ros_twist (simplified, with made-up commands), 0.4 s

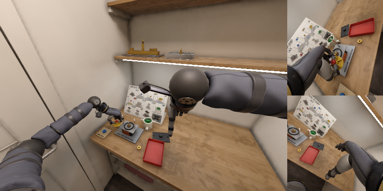R 440 35 383, 0 0 -100, 100 0 0, 96, tips 15 -12 123, 21 106 124, 4 106 125, -13 107 122, -28 104 102. L 534 404 152, 0 0 -100, -70 71 0, 7, tips 17 -31 107, 18 -61 109, 7 -45 62, -11 -43 55, -22 -42 51. Base. Camera 134 35 653, 81 33 -48, 38 -93 0

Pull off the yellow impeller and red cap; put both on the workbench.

right_twist: {linear: {x: 0.000, y: 0.000, z: 0.000}, angular: {x: 0.00, y: 0.00, z: 0.00}}
right_gripper: {position: 0.096}
right_thumb: {thumb_x: 0.000, thumb_y: 0.000, thumb_z: 0.000}
right_index: {index_x: 0.000, index_y: 0.000, index_z: 0.000}
right_middle: {middle_x: 0.000, middle_y: 0.000, middle_z: 0.000}
right_ring: {ring_x: 0.000, ring_y: 0.000, ring_z: 0.000}
right_little: {little_x: 0.000, little_y: 0.000, little_z: 0.000}
left_twist: {linear: {x: -0.084, y: 0.054, z: -0.172}, angular: {x: 0.01, y: 0.00, z: 0.37}}
left_gripper: {position: 0.000}
left_thumb: {thumb_x: -0.002, thumb_y: 0.005, thumb_z: 0.003}
left_index: {index_x: -0.002, index_y: -0.002, index_z: 0.002}
left_middle: {middle_x: 0.000, middle_y: 0.000, middle_z: 0.000}
left_ring: {ring_x: 0.000, ring_y: 0.000, ring_z: 0.000}
left_little: {little_x: 0.000, little_y: 0.000, little_z: 0.000}
cmd_vel: {linear: {x: 0.000, y: 0.000}, angular: {z: 0.000}}
